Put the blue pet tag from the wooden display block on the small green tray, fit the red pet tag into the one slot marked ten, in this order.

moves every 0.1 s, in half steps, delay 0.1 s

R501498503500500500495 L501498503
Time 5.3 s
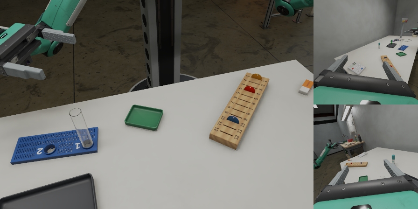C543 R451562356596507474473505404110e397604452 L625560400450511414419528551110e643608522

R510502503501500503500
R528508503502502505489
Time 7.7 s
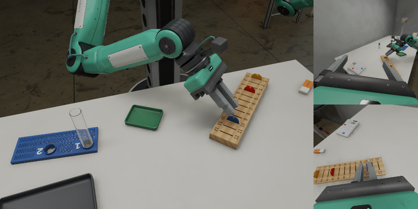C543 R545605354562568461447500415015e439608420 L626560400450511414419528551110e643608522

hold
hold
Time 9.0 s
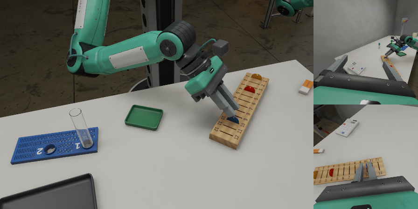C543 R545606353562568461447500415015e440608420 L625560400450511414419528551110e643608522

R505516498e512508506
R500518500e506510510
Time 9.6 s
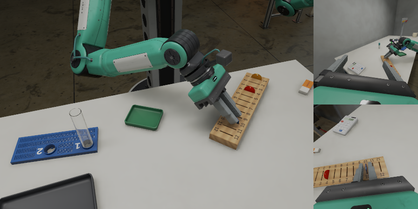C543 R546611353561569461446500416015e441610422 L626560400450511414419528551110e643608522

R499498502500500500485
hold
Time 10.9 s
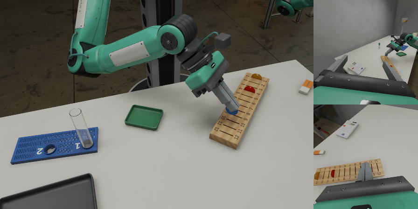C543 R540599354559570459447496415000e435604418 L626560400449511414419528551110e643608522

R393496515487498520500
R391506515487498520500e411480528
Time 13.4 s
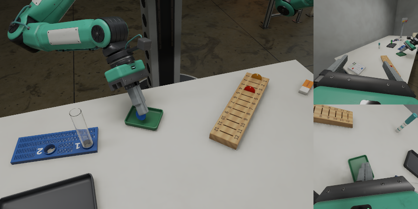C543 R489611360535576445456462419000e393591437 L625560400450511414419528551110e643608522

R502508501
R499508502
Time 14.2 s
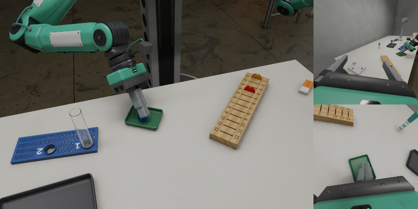C543 R490613360535576445456462419000e393592437 L625560400450511414419528551110e643608522

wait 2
R500498500500500500512
hold
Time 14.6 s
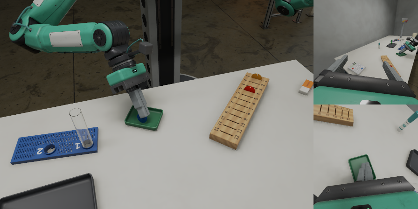C543 R490613360535576445456462419000e393592437 L625560400450511414419528551110e643608522

hold
hold
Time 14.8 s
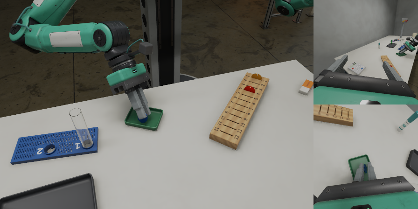C543 R490613360535576446456462419012e394592437 L625560400450511414419528551110e643608522

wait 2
R503498508
R506496514
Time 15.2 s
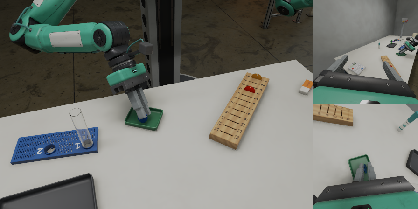C543 R490613360535576445456462419012e394592437 L625560400450511414419528551110e643608522

R509494518
R509490518
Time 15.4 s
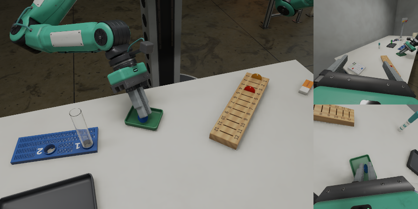C543 R491613361535576445456462419012e394592437 L625560400450511414419528551110e643608522

R509486518
R506478514
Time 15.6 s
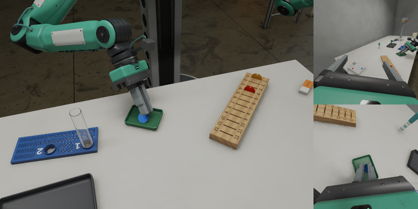C543 R491612363535576445456462419012e394593437 L625560400450511414419528551110e643608522

R504462509
R506448505
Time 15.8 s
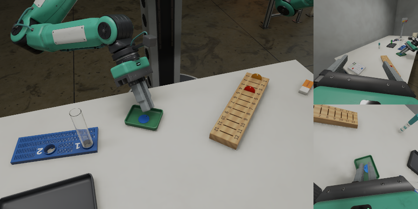C543 R492609364535576445456462419012e394592436 L625560400450511414419528551110e643608522

R532446508503500495500
R564454515506500489500
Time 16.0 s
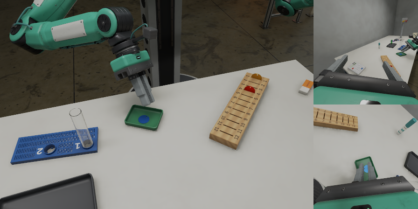C543 R493603365535576445455462419012e397592433 L625560400450511414419528551110e643608522

R590474522507500486500
R600492525509500487500
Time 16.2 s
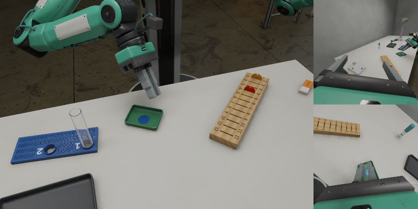C543 R499600366538576447454466418012e400594431 L625560400450511414419528551110e643608522

R603500527510502485500
R603500527508502484500
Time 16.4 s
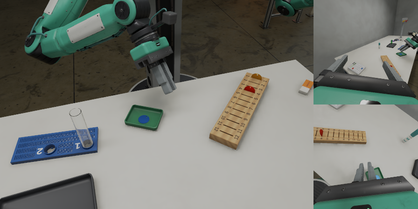C543 R510599368541576449452471417012e409599427 L625560400450511414419528551110e643608522

R603502527509500482500
R602502526509500482500
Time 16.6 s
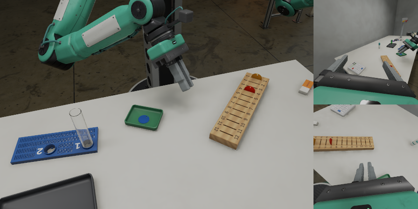C543 R524600371546575452450478417012e424605424 L625560400450511414419528551110e643608522

R602502526508502484500e593536499
R602500526508502484503e594534501
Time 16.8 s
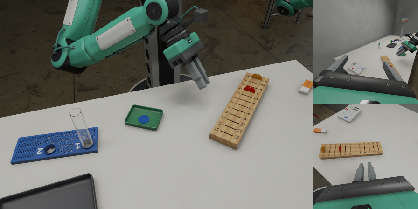C543 R535600374551573455449484416012e434609424 L625560400450511414419528551110e643608522

R602500526509500482500
R597502526508500484500
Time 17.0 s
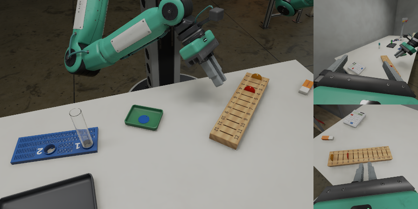C543 R546600377555572457447490416015e443612424 L626560400450511414419528551110e643608522

R586506522507500486500
R568514517506502489500
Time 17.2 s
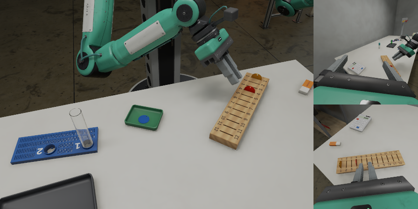C543 R556601379559570459447495416015e451614425 L626560400450511414419528551110e643608522

R541522512504500493500
R519522507
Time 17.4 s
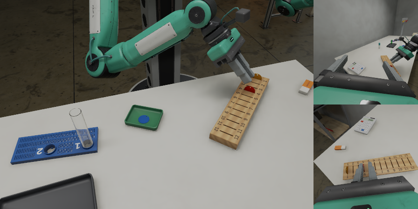C543 R563603381561569460446499416015e455615426 L626560400450511414419528551110e643608522

R504514502499500497500
R499504502
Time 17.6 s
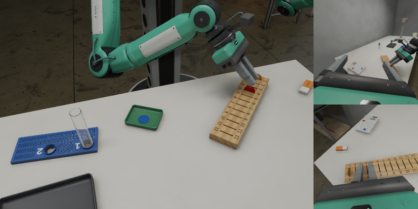C543 R564605381561569461446499416015e454616427 L626560400450511414419528551110e643608522

hold
hold
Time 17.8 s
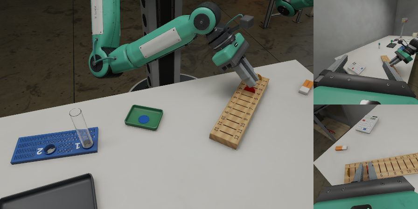C543 R564606381562568460446499416015e454616427 L626560400450511414419528551110e643608522

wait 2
R496498500
hold
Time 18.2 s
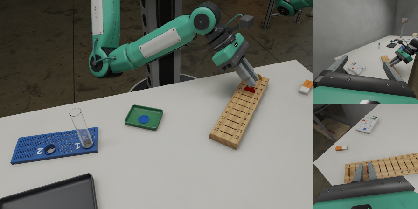C543 R564606381562568460446499416015e454616427 L626560400450511414419528551110e643608522

hold
hold
R497506501501500498500
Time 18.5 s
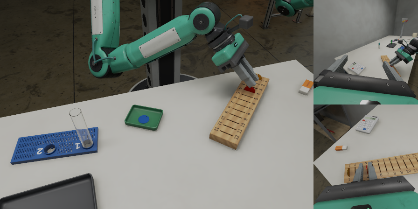C543 R564606381562568460446499416015e454616427 L626560400450511414419528551110e643608522

R496512498
R496516498
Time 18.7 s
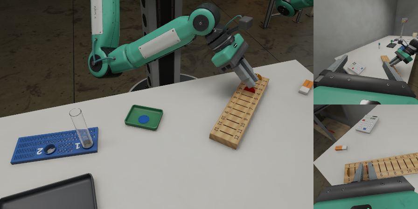C543 R564607381562568461446500416015e454616428 L626560400450511414419528551110e643608522

R497514501
R499514502
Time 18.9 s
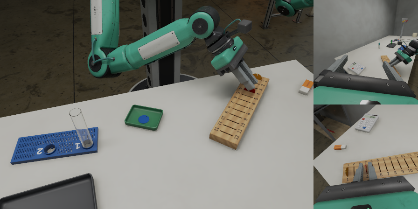C543 R564609381562568461446500416015e453617429 L626560400450511414419528551110e643608522

R497512501
R497508501
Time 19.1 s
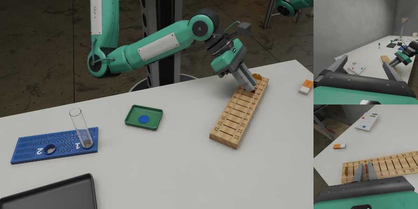C543 R564610381562568461446500416015e452617429 L626560400450511414419528551110e643608522

hold
hold
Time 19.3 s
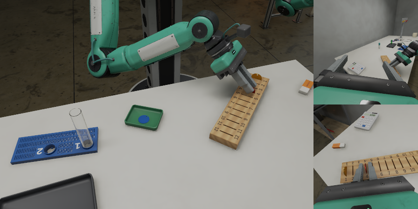C543 R564611381562568461446500416015e452617430 L626560400450511414419528551110e643608522

R499498502500500500485
hold
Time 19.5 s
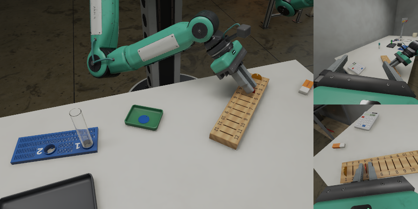C543 R564611381562568461446500416014e452617430 L626560400450511414419528551110e643608522

hold
hold
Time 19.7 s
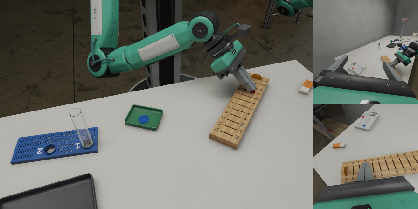C543 R564611381562568461446500416000e452617430 L626560400450511414419528551110e643608522

hold
hold
R497486501
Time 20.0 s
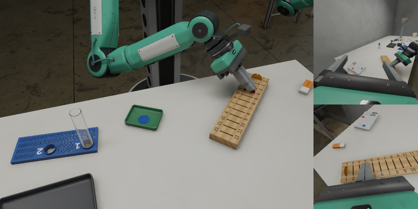C543 R564611381562568461446500416000e452617429 L626560400450511414419528551110e643608522

R497474501
R495458497
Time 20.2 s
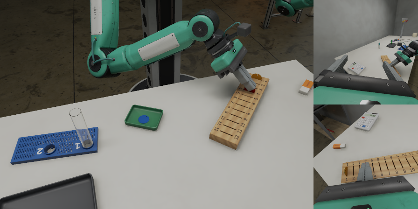C543 R564609381562568461446500416000e453616428 L626560400450511414419528551110e643608522

R489450487
R473456461e496480473
